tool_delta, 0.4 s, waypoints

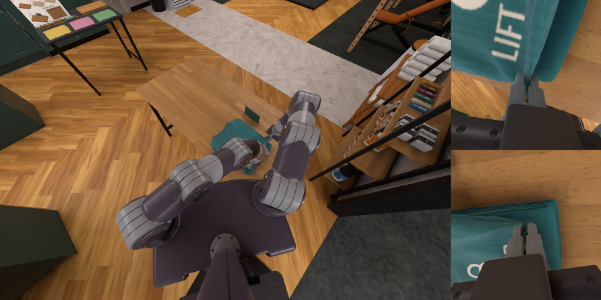R 289 867 522, -15 98 13, 75 19 -63, 7. L 135 866 345, -15 98 12, 75 19 -63, 7. Base. Camera 981, 0 89 45, 100 0 0

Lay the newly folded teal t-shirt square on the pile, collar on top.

R500512509498500500497 L500511509499500500499 B500500500
